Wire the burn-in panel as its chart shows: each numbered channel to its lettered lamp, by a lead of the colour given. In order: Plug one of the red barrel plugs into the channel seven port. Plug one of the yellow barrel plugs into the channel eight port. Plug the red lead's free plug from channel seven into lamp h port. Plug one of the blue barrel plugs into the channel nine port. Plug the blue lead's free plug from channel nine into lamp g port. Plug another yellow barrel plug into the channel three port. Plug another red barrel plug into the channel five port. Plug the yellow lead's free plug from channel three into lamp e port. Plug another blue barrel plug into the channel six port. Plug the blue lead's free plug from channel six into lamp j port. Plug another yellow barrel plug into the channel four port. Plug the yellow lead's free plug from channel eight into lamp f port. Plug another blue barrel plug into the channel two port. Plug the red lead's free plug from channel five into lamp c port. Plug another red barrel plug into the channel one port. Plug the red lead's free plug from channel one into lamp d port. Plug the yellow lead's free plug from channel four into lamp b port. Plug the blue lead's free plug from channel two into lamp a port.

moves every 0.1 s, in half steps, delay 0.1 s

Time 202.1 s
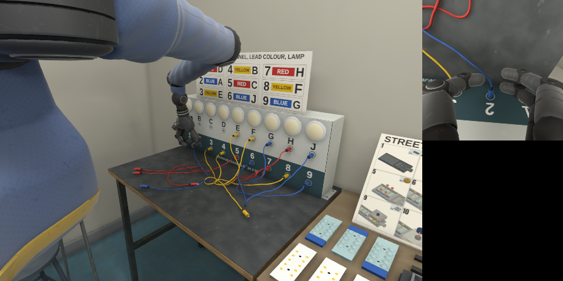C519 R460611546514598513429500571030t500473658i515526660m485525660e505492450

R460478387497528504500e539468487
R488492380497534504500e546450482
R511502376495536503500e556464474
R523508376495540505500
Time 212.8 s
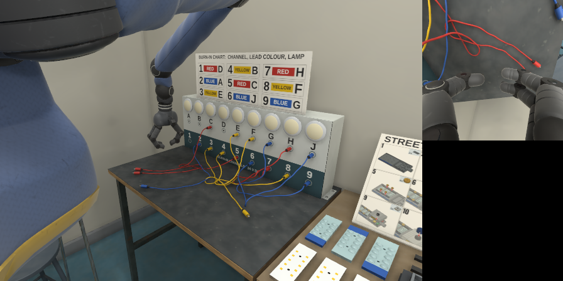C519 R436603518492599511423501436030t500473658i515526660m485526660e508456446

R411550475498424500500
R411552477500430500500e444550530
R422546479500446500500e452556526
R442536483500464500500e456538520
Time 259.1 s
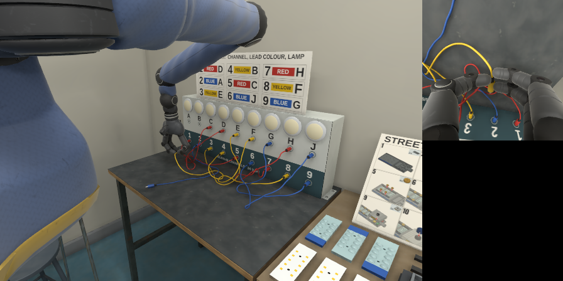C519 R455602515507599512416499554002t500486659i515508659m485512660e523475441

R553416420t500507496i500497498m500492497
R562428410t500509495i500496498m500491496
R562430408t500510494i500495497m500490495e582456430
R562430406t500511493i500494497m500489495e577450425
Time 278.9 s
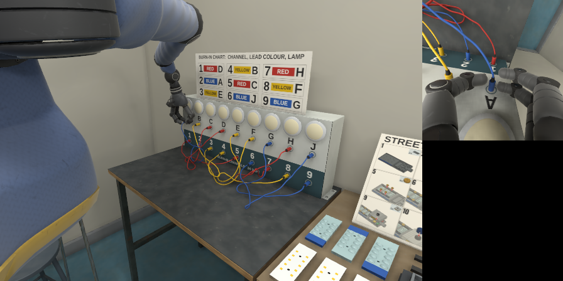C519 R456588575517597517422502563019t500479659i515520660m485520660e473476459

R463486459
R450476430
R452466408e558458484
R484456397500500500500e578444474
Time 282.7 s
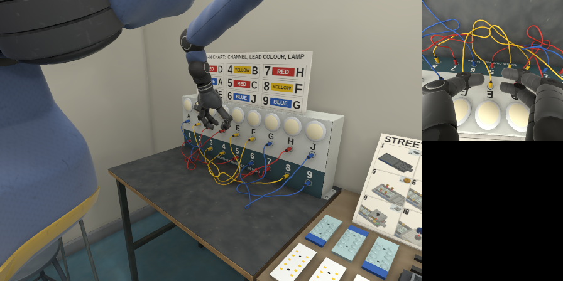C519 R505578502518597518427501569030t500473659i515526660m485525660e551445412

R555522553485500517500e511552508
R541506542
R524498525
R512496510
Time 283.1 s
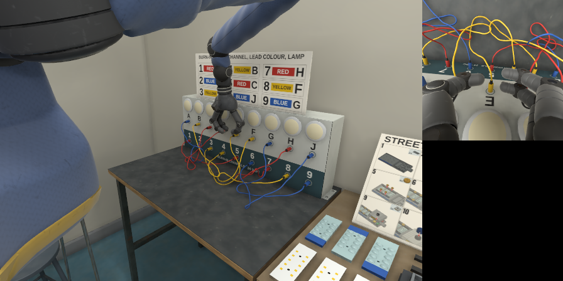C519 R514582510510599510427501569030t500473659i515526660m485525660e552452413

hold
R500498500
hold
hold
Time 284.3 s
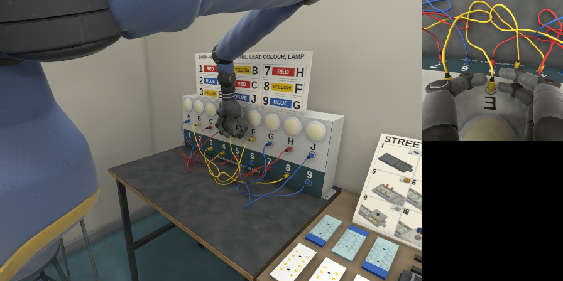C519 R518588514512599511427501568019t500478658i515520659m485520660e552456415

Rt500502500i500499500m500499500
Rt500502501i500498501m500498501
Rt500504500i500495500m500495500
Rt500504500
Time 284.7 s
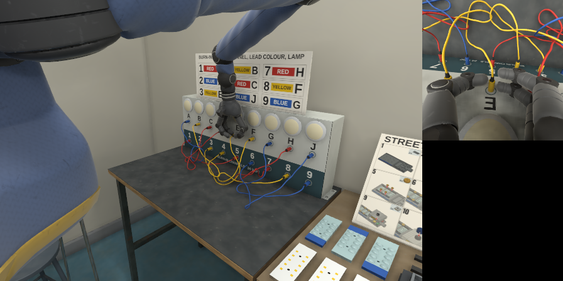C519 R518588514512599511427501568013t500481659i515517660m485517660e552456415

Rt500504500i500495500m500495500
Rt500504500i500495500m500495500
Rt500504500i500495500m500495500
Rt500499500i500495500m500500499
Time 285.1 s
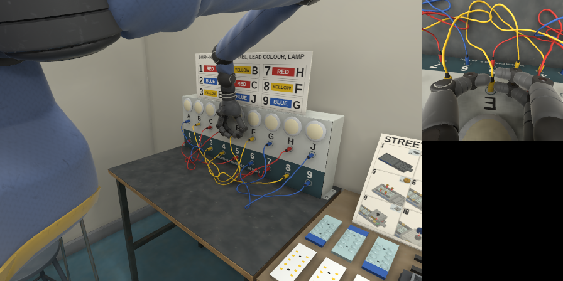C519 R518588514512599511427501568004t500485659i515511660m485513661e552456415

Rt500501498i500499499m500498498
Rt500505497i500497498m500494497
hold
hold
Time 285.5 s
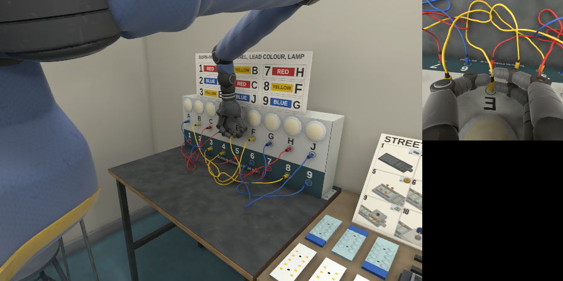C519 R518588514512599511427501568003t500485659i515509659m485512660e552456415

Rt500506497
Ri500497498m500493497
R498498500t500507496
hold
hold
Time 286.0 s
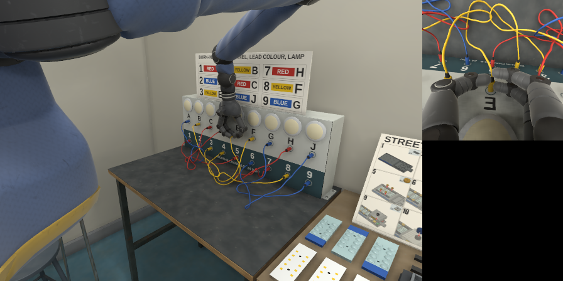C519 R518588514512599511427501568002t500486659i515508659m485512660e551456415

R502498500t500508495i500496498m500492496
R504498503
R505496505
R507496507
R507498507
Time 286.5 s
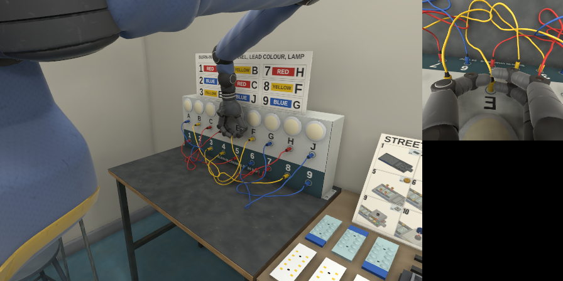C519 R518588514512599511427501568001t500486659i515507658m485512660e551457415

hold
R502496502
R498496500
hold
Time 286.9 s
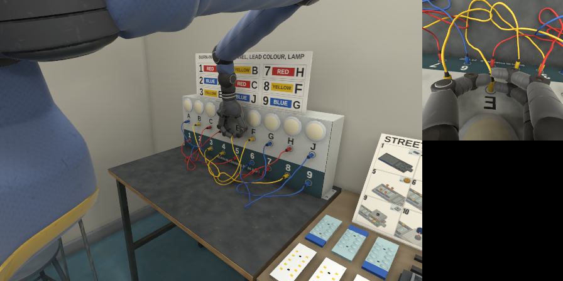C519 R518588514512599511427501568001t500486659i515507658m485512660e551457415

hold
hold
Rt500502497i500503500m500498498
Rt500496499i500510501m500505499
Rt500494500i500512501m500507500
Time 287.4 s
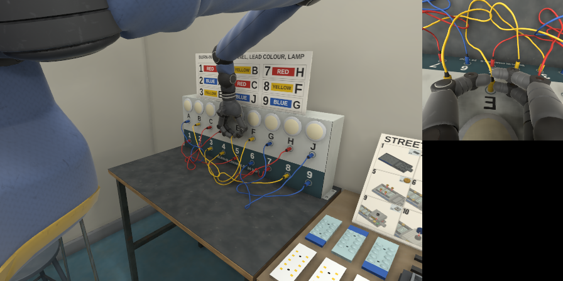C519 R518588514512599511427501568004t500485658i515510659m485513659e552457415

Rt500494501i500511502m500507501
Ri500505501m500504501
hold
R496496497
R486494487t500494500i500506500m500507500e500496498
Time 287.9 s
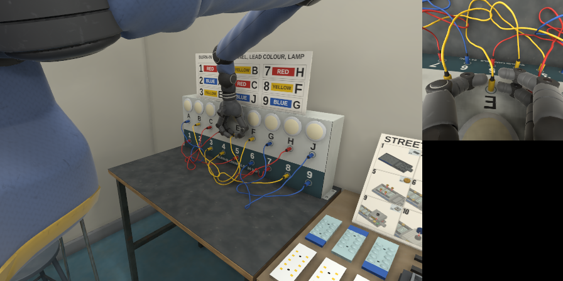C519 R518588514512599511427501568018t500479659i515519660m485519660e552457415

R469488470e503492494
R451480446e511488484
R439472422e519486475
R453472402t500499500i500501500e532480457
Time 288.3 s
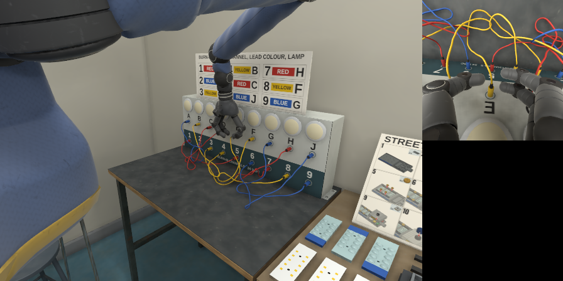C519 R509585504512599512427501568029t500473659i515525660m485526660e554453411

R488476388e549482436
R529482385498500502500e562494416
R562490394e572502399
R581492401e571508391
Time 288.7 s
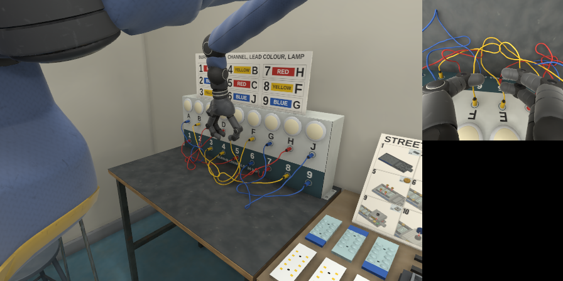C519 R512581483512599512427500568030t500473659i515525660m485526660e566450394

R587494406e566510388
R587494406e560512385
R585494406e554516382
R585494406e549518377
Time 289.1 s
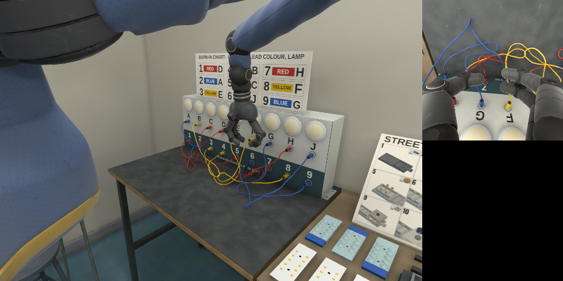C519 R531581463511599512427500568030t500473659i515525660m485526660e580452368

R584494408e544522374
R589494413e538530373
R596494422498500500500e531534378
R602498454e519528410
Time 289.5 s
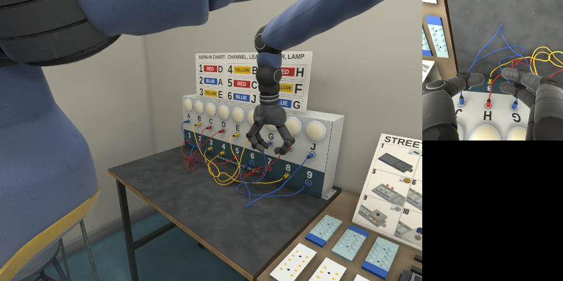C519 R551580444511599512427500568030t500473659i515525660m485526660e588458340

R606504497e507516461
R593506534e505522497
R571504546e502526521
R544504539
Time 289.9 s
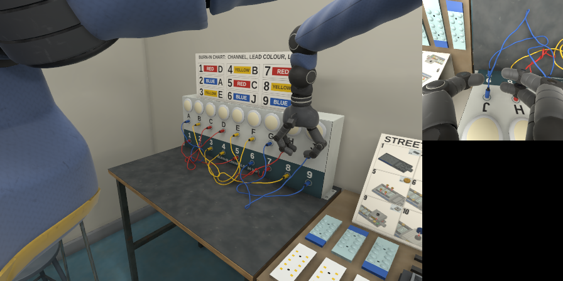C519 R573581445510599511427500568030t500473659i515525660m485526660e589462336

R522500524
R508496512
R500494502
hold
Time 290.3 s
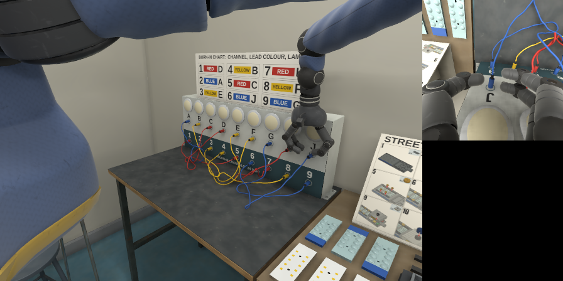C519 R578582449511599511427501568030t500473659i515525660m485526660e589462338

hold
hold
hold
R502510502500502500500t500505500i500496500m500496500
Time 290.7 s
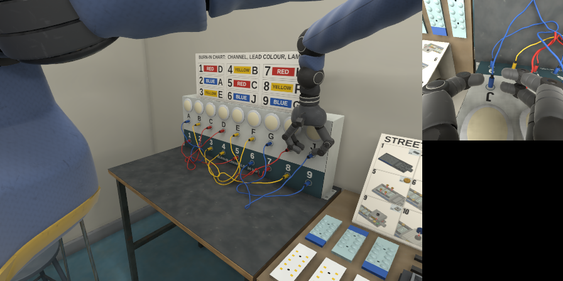C519 R578582449511599511427501568030t500473659i515525660m485526660e589462339

R507522505t500506500i500495500m500495500e503526505
R509524508i500495500m500495500e503530507
R505518505t500500499i500499500m500499500e504528501
R501510504t500500499i500498499m500498499e501514504
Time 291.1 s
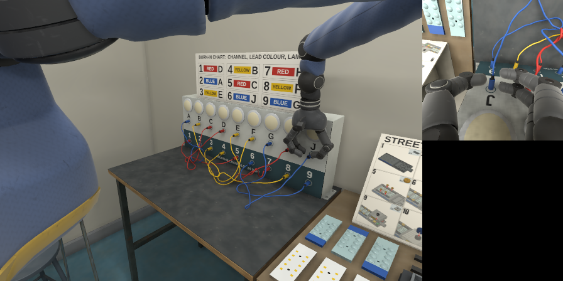C519 R580587451511599511427501569020t500478659i515521660m485521660e590467340

R500506500t500501500i500498500m500498500
Rt500501499i500498499m500498499
Rt500504498i500495498m500495498
Rt500504500i500495500m500495500
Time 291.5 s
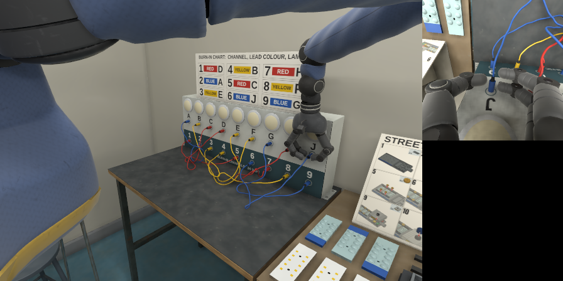C519 R580588451511599511427501569017t500479657i515519659m485519659e590467341

hold
Rt500503501i500497501m500497501
Rt500503501i500496501m500496501
Rt500503500i500496500m500496500
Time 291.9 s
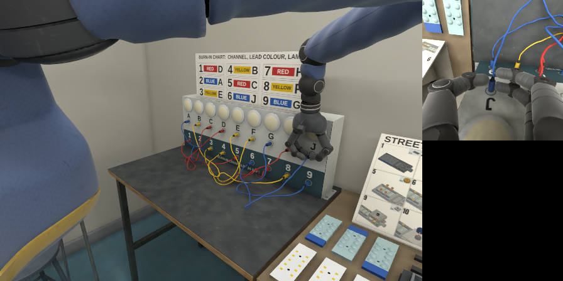C519 R580588451511599511427501569009t500483658i515514660m485515660e590467341

Rt500504500i500495500m500495500
Rt500504500i500495500m500501500
Rt500500499i500501500m500499500
Rt500502498i500499499m500496498
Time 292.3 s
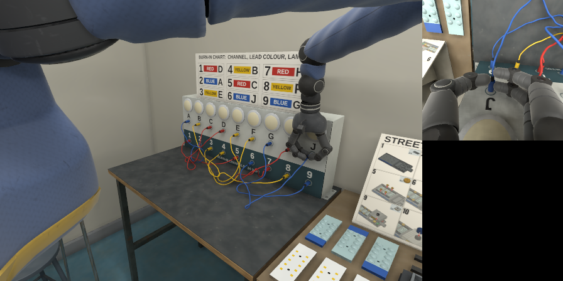C519 R580588451511599511427501569003t500485659i515509660m485513661e590467341

Rt500507496i500496497m500492497
Rt500509495i500493497m500491496
hold
hold
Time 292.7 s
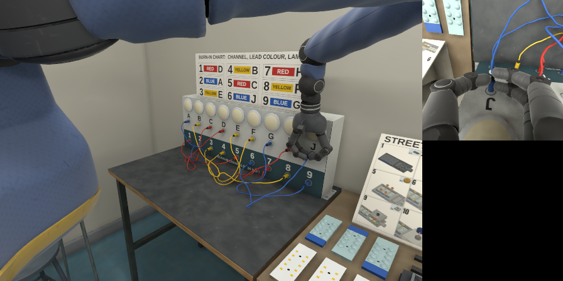C519 R580588451511599511427501569002t500485659i515507659m485513661e590467341

Rt500509495
hold
Rm500490496
hold
R498496500
R502496502
R503498505
R504498509
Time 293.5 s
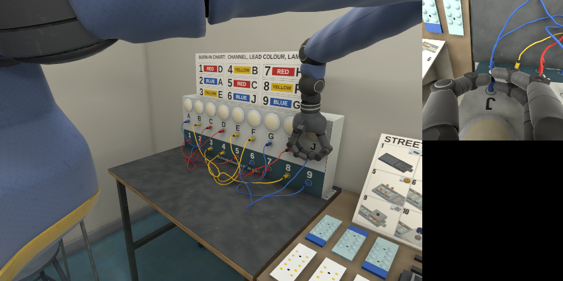C519 R580588451511599511427501569002t500485659i515507659m485513661e590467341

R506496509
hold
R502496502
R498498500
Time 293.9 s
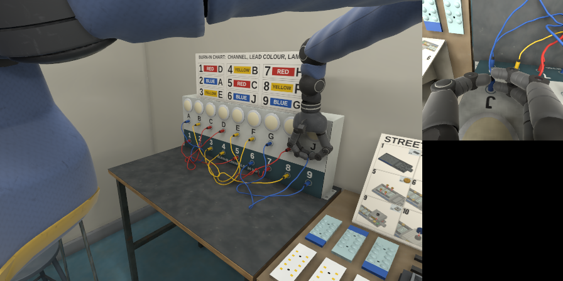C519 R581588452511599511427501569001t500485659i515506658m485512661e589467341

R496498497
hold
hold
Ri500498499m500492496
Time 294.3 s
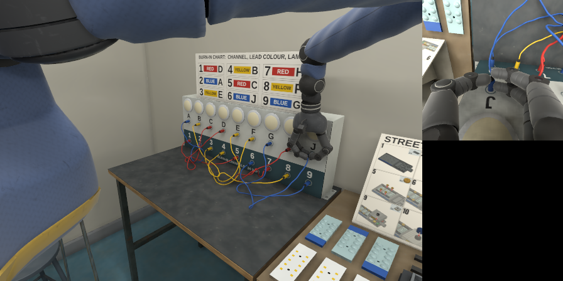C519 R581588452511599511427501569001t500485659i515506658m485512661e590467341

Rt500503497i500504500m500498498
Rt500496499i500511501m500505499
Rt500494499i500512502m500507500
Rt500493500i500510502m500507500
Rt500496500i500505501
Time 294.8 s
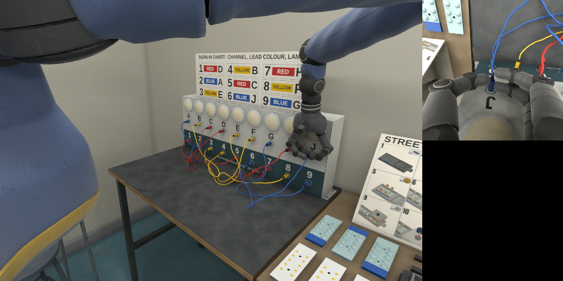C519 R581588452511599511427501569012t500481658i515516659m485517660e590467341

Rt500499500m500501500
hold
R486492489t500494500i500507500m500506500
R469488470
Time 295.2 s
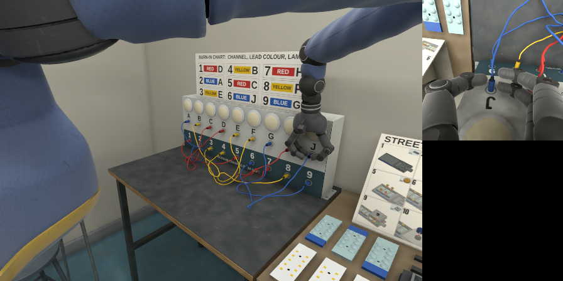C519 R580588451511599511427501569019t500478658i515520660m485520660e590467340

R443480455
R416470446
R398460467502500500500e499488492
R391454508502500498500e493474537
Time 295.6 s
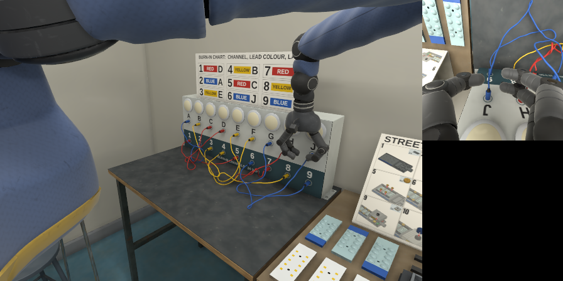C519 R567583442512599512427500569030t500473658i515526660m485525660e590467334

R394452547505500495500e483464580
R401454573508500491500e478464598
R407454582513502486500e473464603
R410454581517502485500e464464607
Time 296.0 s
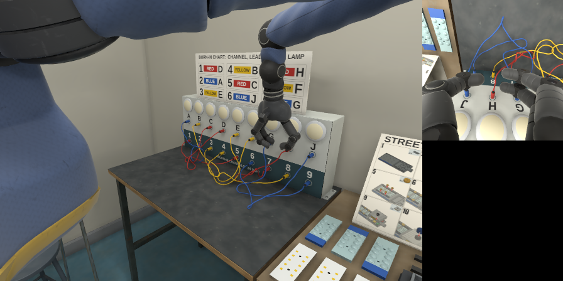C519 R545574454517597517428500569030t500473658i515526660m485525660e585458355

R412454581519500483500e458464608
R411454583520500481500e448462616
R409454583520502479500e436462624
R409454585520502479500e428462623
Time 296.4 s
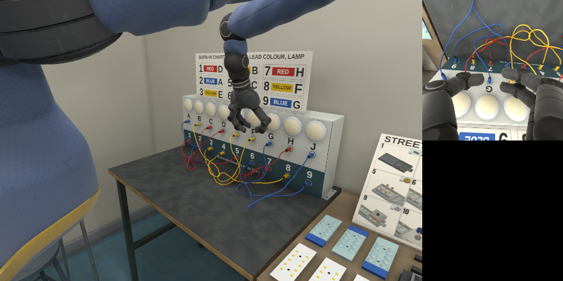C519 R527565472530591530429500570030t500473658i515526660m485525660e573448381

R411456583520500481500e419462617
R414456582517500483500
R424460571515500486500e411458595
R436466557512500490500e411438573
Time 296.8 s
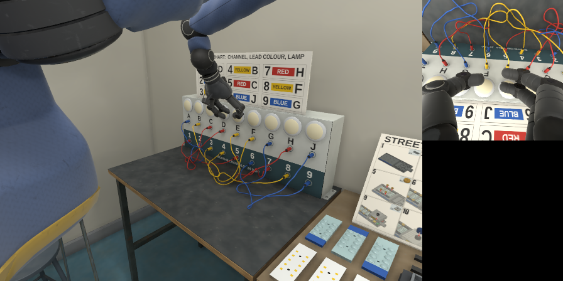C519 R507555492542581542429500571030t500473658i515526660m485525660e554439406

R456474539507500493500e426436547
R474484520e453456524
R488492508e478480508
R496496501502500500500
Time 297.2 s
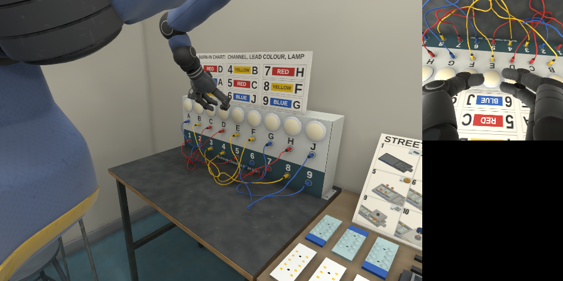C519 R501551498545578544429500571030t500473658i515526660m485525660e541428413

hold
R498496498500500500500
hold
hold
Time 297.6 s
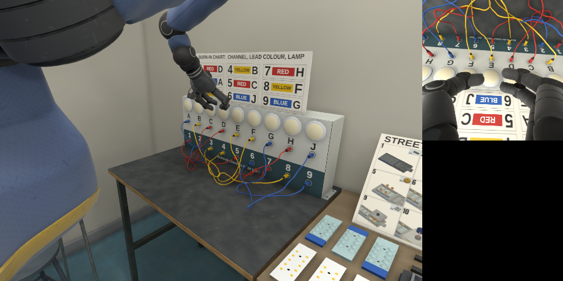C519 R501551498544578544429500571030t500473658i515526660m485525660e541427413

hold
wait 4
R496498499
hold
hold
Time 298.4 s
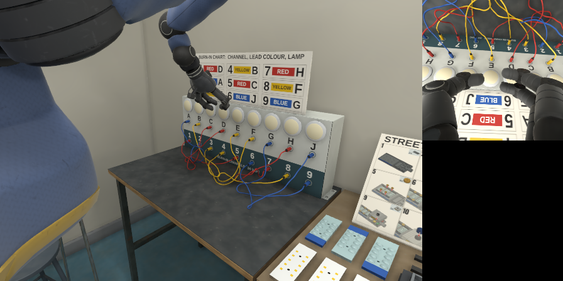C519 R501552498544578544429500571030t500473658i515526660m485525660e541428413

hold
hold
hold
hold
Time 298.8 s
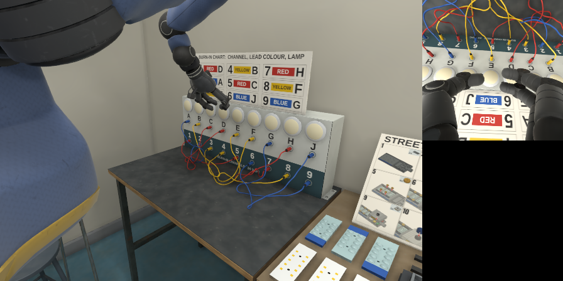C519 R501552498544578544429500571030t500473658i515526660m485525660e541428413

done
